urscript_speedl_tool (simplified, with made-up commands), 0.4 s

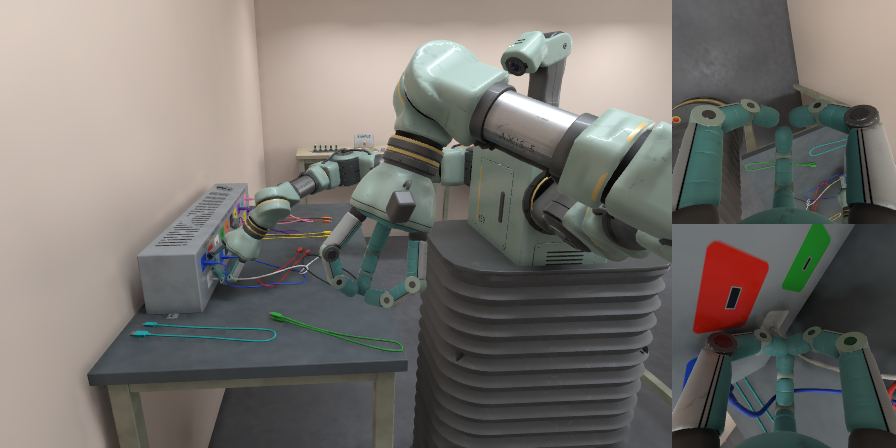R -302 437 964, -62 78 -2, 78 62 1, 0, tips 0 -3 131, 7 6 132, -7 5 132. L 23 217 420, -35 93 -14, -85 -38 -36, 12, tips 0 14 132, 12 -7 132, -12 -7 133. Base. Camera 487, 0 30 95, 100 2 0

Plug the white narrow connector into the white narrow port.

right: speedl(in_tool([0.003, 0.014, -0.004, 0.01, 0.01, 0.00]), a=5)
right: rq_move(221)
right: set_thumb([0.000, 0.005, -0.005])
right: set_index([-0.005, -0.003, -0.007])
right: set_middle([0.005, -0.003, -0.007])
left: speedl(in_tool([0.000, 0.000, 0.000, 0.00, 0.00, 0.00]), a=5)
left: rq_move(232)
left: set_thumb([0.000, 0.000, 0.000])
left: set_index([0.000, 0.000, 0.000])
left: set_middle([0.000, 0.000, 0.000])
set_base([-0.001, 0.000, -0.001])
